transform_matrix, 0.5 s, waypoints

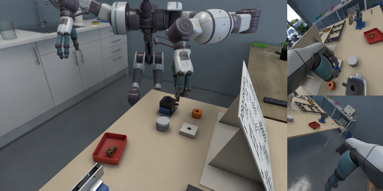R 593 -359 983, 0 0 -100, 100 0 0, 119, tips 21 -14 152, 30 130 154, 6 130 155. L 819 200 894, 2 0 -100, -97 -26 -2, 15, tips 20 -40 153, 34 -76 155, 8 -75 154. Base. Camera 1468 123 1240, -86 -9 -50, -11 99 0
right matrix: 0.000 1.000 0.000 0.593 1.000 0.000 0.001 -0.359 0.001 0.000 -1.000 0.983; gripper: 0.119; thumb: 0.021 -0.014 0.152; index: 0.030 0.130 0.154; middle: 0.006 0.130 0.155
left matrix: 0.261 -0.965 0.018 0.819 -0.965 -0.261 0.003 0.200 0.002 -0.018 -1.000 0.894; gripper: 0.015; thumb: 0.020 -0.040 0.153; index: 0.034 -0.076 0.155; middle: 0.008 -0.075 0.154
base: 0.000 0.000 0.000

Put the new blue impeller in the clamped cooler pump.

right matrix: 0.000 1.000 0.000 0.593 1.000 0.000 0.000 -0.359 0.000 0.000 -1.000 0.982
left matrix: 0.260 -0.966 0.005 0.759 -0.966 -0.260 0.004 0.165 -0.003 -0.006 -1.000 0.888; gripper: 0.000; thumb: 0.023 -0.062 0.146; index: 0.032 -0.065 0.151; middle: 0.008 -0.065 0.150
